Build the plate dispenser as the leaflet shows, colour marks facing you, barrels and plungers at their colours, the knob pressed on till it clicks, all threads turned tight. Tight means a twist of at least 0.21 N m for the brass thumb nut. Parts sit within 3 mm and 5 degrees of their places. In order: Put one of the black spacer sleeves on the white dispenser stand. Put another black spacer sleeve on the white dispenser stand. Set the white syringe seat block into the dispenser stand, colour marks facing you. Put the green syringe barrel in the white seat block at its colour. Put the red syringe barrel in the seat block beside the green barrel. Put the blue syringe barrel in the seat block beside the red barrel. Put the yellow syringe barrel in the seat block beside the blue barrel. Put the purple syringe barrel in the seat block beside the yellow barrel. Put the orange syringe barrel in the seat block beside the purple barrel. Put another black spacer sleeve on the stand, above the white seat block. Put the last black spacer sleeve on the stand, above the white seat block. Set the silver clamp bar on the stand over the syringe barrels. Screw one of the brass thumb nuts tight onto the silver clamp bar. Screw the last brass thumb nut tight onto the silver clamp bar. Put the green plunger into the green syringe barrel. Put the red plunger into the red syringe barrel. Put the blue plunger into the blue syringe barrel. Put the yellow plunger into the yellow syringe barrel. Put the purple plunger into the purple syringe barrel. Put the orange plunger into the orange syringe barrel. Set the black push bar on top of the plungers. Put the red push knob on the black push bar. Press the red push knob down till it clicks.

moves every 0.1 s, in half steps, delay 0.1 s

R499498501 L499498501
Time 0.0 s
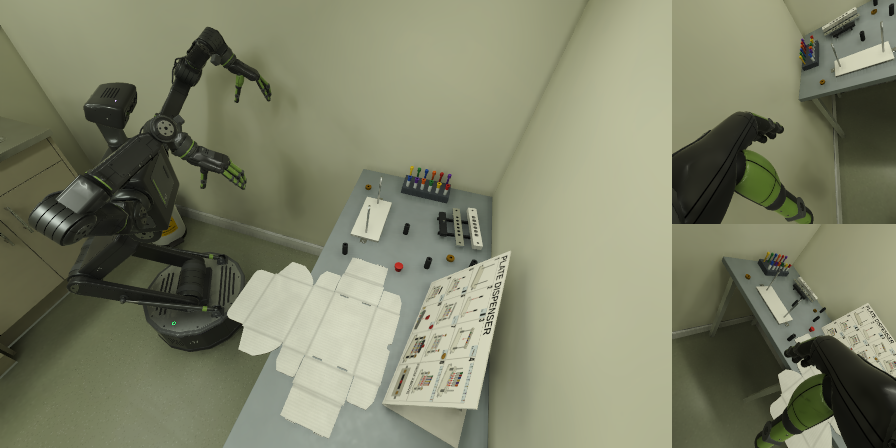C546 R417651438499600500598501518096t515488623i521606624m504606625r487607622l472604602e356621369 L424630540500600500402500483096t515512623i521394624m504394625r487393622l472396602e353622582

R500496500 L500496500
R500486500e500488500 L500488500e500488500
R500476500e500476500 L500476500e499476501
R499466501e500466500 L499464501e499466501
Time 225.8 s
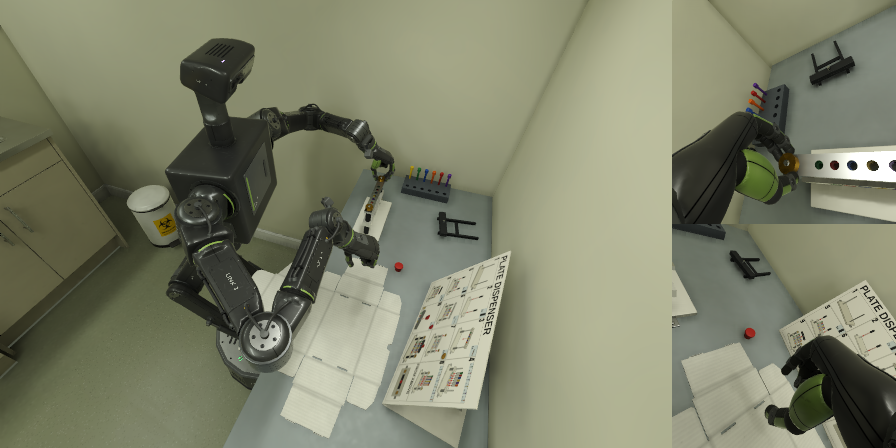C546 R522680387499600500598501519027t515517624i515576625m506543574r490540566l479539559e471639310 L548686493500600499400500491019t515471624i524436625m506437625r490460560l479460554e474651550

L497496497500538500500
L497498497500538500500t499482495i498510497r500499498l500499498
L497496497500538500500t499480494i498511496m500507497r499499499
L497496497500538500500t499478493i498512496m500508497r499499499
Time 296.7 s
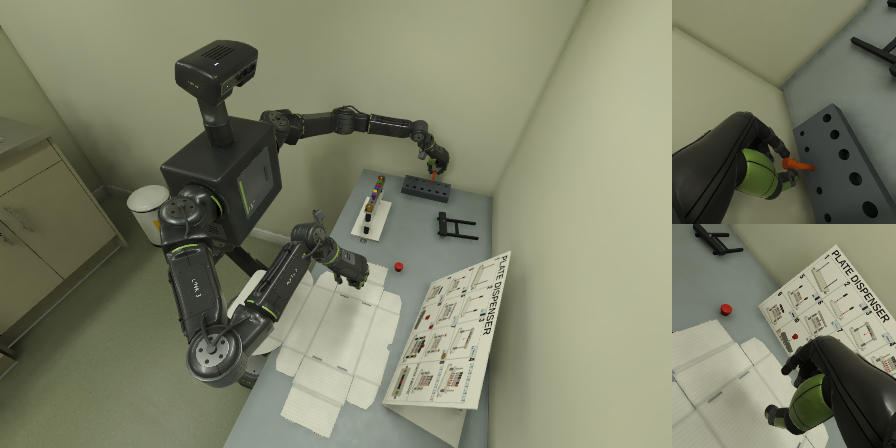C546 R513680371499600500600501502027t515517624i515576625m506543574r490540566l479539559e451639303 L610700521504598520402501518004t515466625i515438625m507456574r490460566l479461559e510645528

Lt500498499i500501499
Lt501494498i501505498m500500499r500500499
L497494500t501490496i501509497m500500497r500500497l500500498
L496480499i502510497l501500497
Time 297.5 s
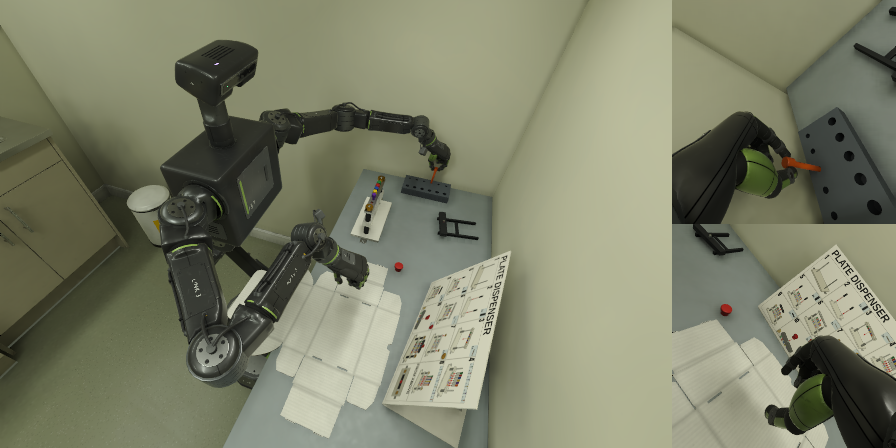C546 R513680371499600500600501502027t515517624i515576625m506543574r490540566l479539559e451639303 L610691521504598520402500518001t515464624i516439625m507456570r490460562l479461555e509641530

L469428469500510500500m500500497r500500497l500500498
L454434456500512500500
L442440442500512500500m500500497r500499497l500499498
L436448434500512500500
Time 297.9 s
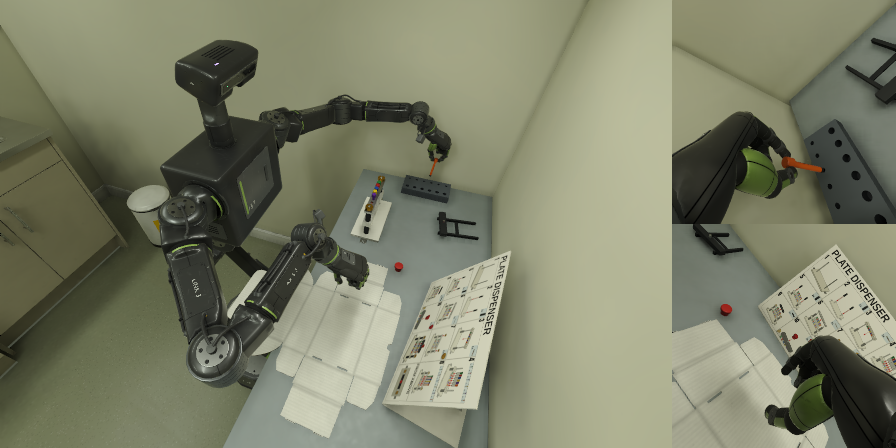C546 R513680371499600500600501502027t515517624i515576625m506543574r490540566l479539559e451639303 L601675511506598520404500527001t515464624i516439625m507456566r490460559l479460553e504637536

L431452430500512500500i501509497m500500497
L430454429499512501500m500499498r500499499l500499499
L428454430499512501500
L426456433499514501500
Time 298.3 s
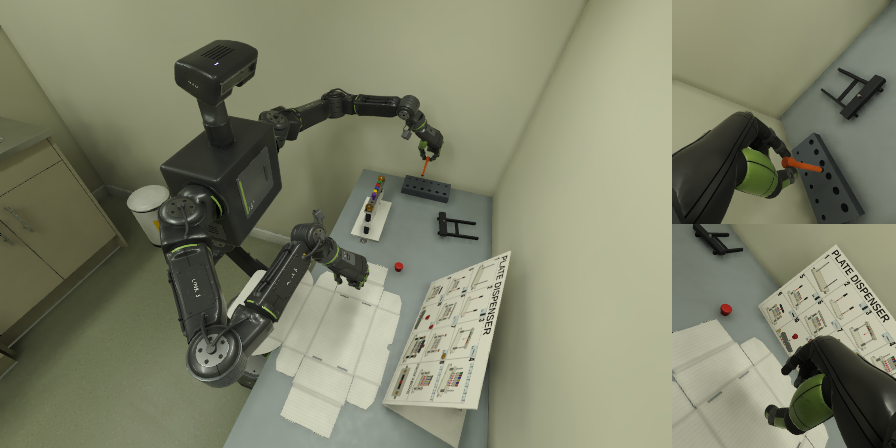C546 R513680371499600500600501502027t515517624i515576625m506543574r490540566l479539559e451639303 L588666498508598520406501535002t515464624i516439625m507455563r490459557l478459552e499634540

L422458435499514501500r500499499l500499499
L419460438499512501500
L418462439499512501500e495484506
L415462439499514501500
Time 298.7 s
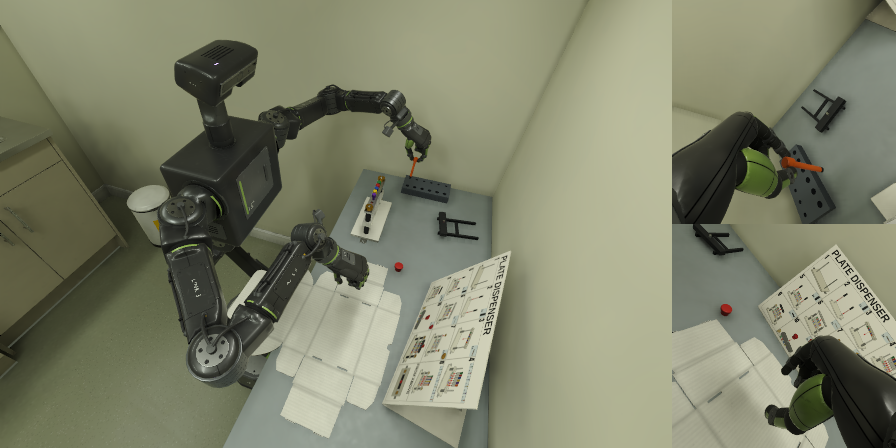C546 R513680371499600500600501502027t515517624i515576625m506543574r490540566l479539559e451639303 L569657483510598518411501545002t515464624i516439625m507455563r490458556l478458551e497631542

L413462441500514503500
L415464442500512503500
L415466442500512500500
L422472446500512500500
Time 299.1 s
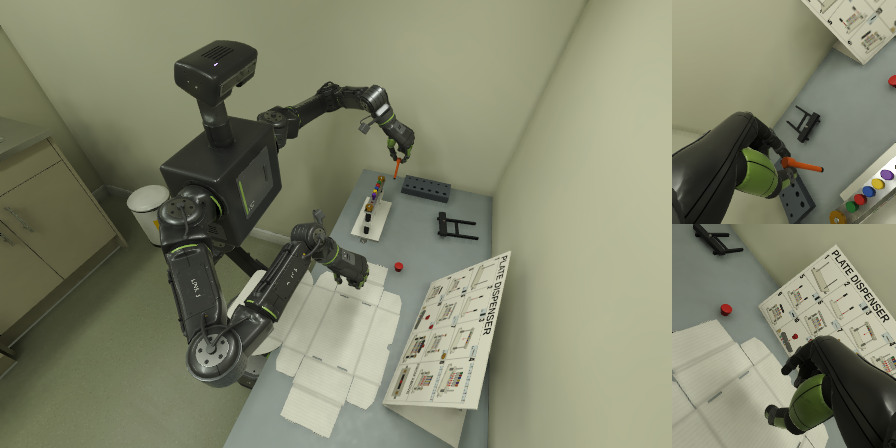C546 R513680371499600500600501502027t515517624i515576625m506543574r490540566l479539559e451639303 L551649470512598518415501553002t515464624i516439625m507455563r490458556l478458551e498629541

L430486453499512501500
L441512461499510501500
L455538470500508503500
L474560482500508503500
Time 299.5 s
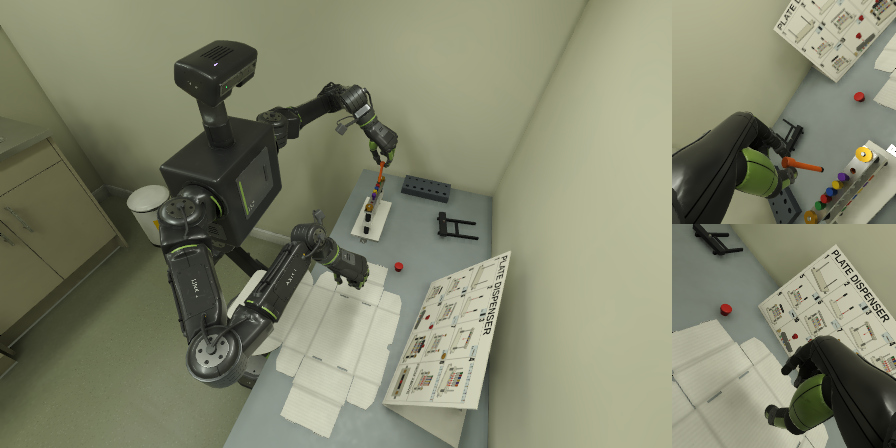C546 R513680371499600500600501502027t515517624i515576625m506543574r490540566l479539559e451639303 L538652461513598517420500560002t515464624i516439625m507455563r490458556l478458551e501630539

L488570492500510500500
L493560499500508500500
L496540502499506499500
L497520500
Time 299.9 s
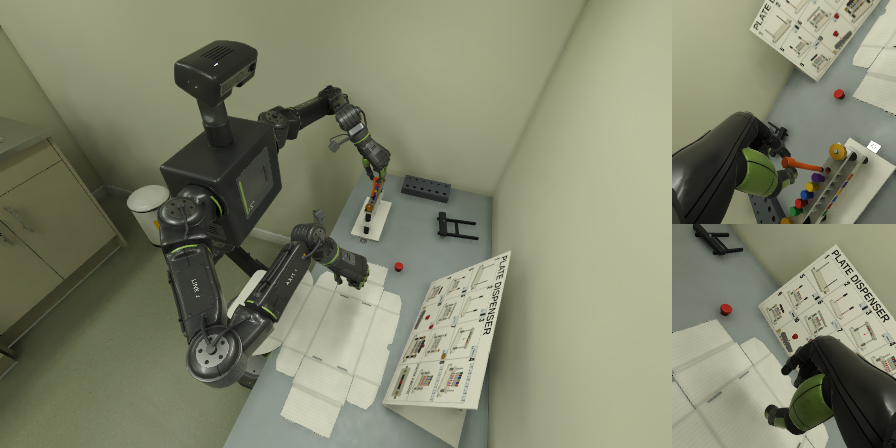C546 R513680371499600500600501502027t515517624i515576625m506543574r490540566l479539559e451639303 L537664460513598516423500564002t515464624i516439625m507455563r490458556l478458551e497632542

Lt502491497r499499500
L499498499
hold
hold
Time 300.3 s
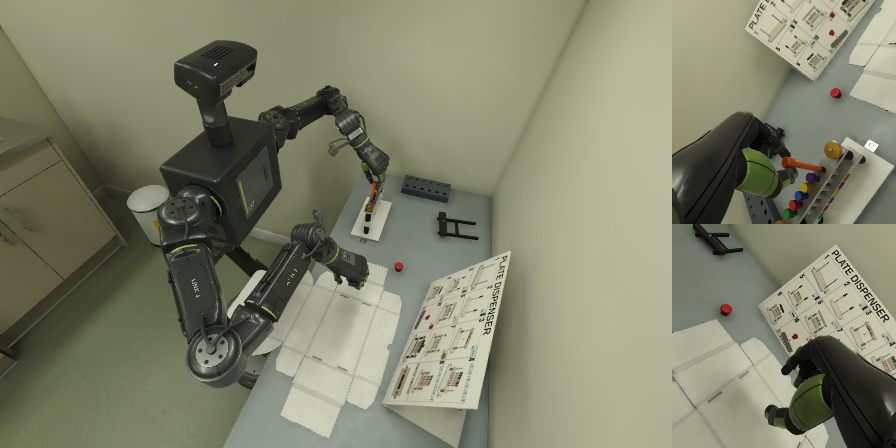C546 R513680371499600500600501502027t515517624i515576625m506543574r490540566l479539559e451639303 L537666460514598516424501565002t516464624i516439625m507455563r490457556l478458551e496633543

L496500502497500497500
L496504504494500495500
L496506504494500495500
L496506502
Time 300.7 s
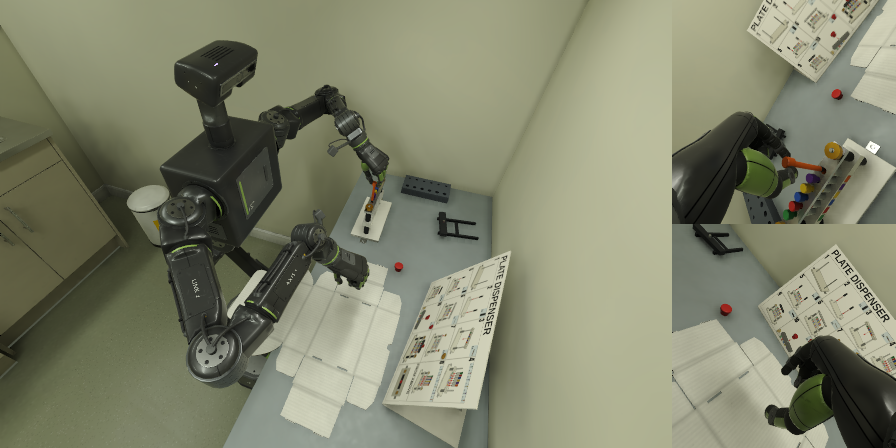C546 R513680371499600500600501502027t515517624i515576625m506543574r490540566l479539559e451639303 L537667461516598513424504565002t516464624i516439625m507455563r490457556l478458551e493632545

L497508500
L499510499
hold
hold
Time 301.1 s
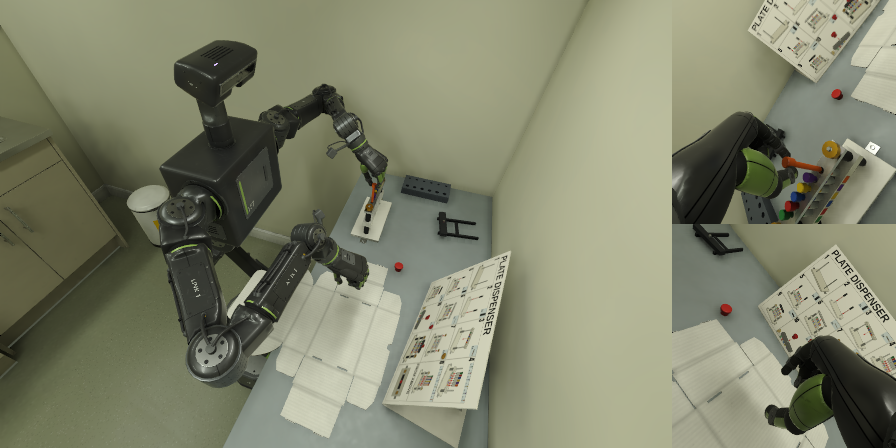C546 R513680371499600500600501502027t515517624i515576625m506543574r490540566l479539559e451639303 L537669461517598512424505564002t516464624i516439625m507455563r490457556l478458551e492632545

hold
L497500500
L497506500
L497508500
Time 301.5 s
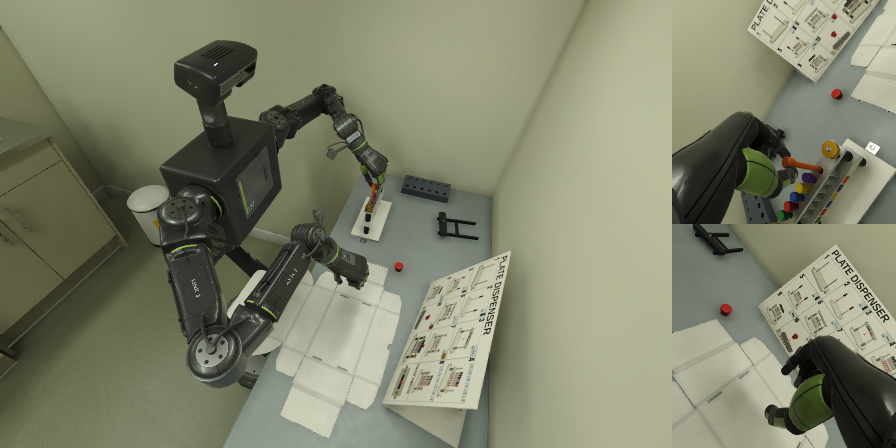C546 R513680371499600500600501502027t515517624i515576625m506543574r490540566l479539559e451639303 L537670461517598512424505565002t516464624i516439625m507455563r490457556l478458551e492632545

L497506500
hold
L497500497
hold
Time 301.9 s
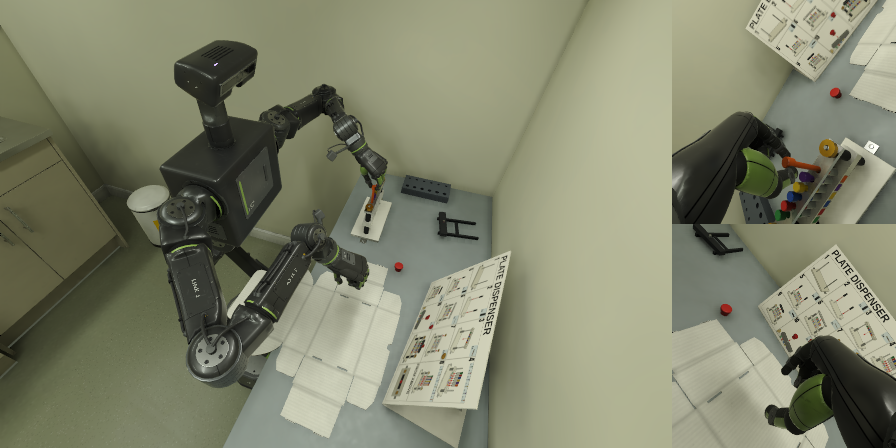C546 R513680371499600500600501502027t515517624i515576625m506543574r490540566l479539559e451639303 L537671461517598512424505564002t516464624i516439625m507455563r490457556l478458551e492632545

hold
L497512500
L497526500
L497540500
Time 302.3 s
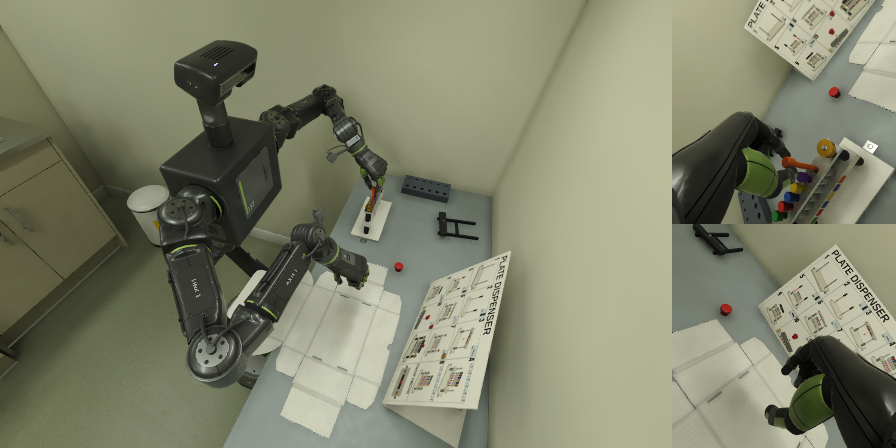C546 R513680371499600500600501502027t515517624i515576625m506543574r490540566l479539559e451639303 L536674461517598512424505564002t516464624i516439625m507455563r490457556l478458551e492633546

L497546500
L497536500
L497522500
L497514500
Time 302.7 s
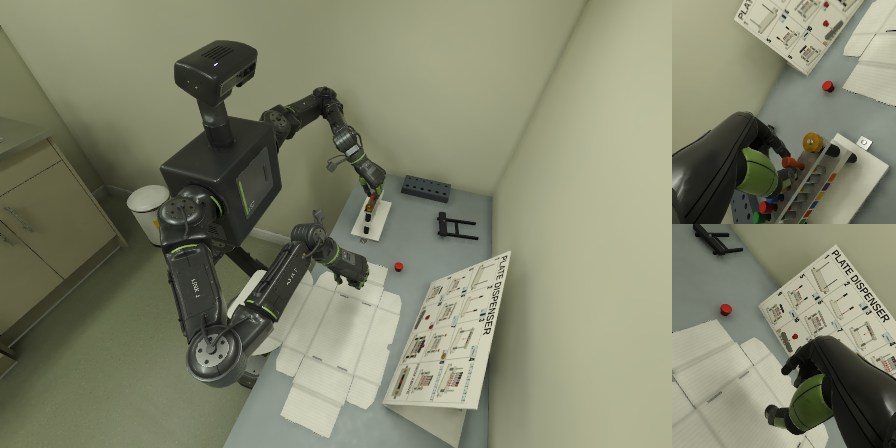C546 R513680371499600500600501502027t515517624i515576625m506543574r490540566l479539559e451639303 L536682461517598512424505564002t516464624i516439625m507455563r490457556l478458551e491635546

L499510499
L499504499
hold
hold
Lt500496499i500505499
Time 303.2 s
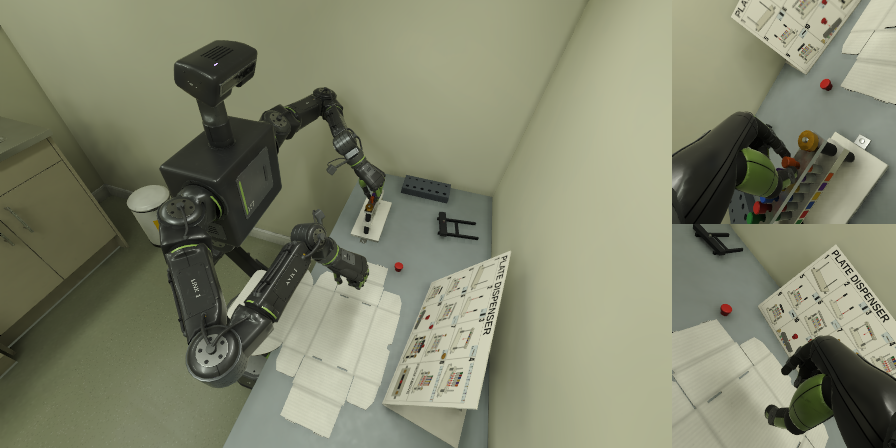C546 R513680371499600500600501502027t515517624i515576625m506543574r490540566l479539559e451639303 L536684461517598512424505564003t516465624i516439625m507455563r490457556l478458551e491635546

L499498499t500501500i500501500
L499496499t500502500i500498500
L499492499t500504500i500496500
L497480500t500504500i500495500
L500466500t500505500m500500501
L514466499500496500500t500505500m500501505r500500503l500501501
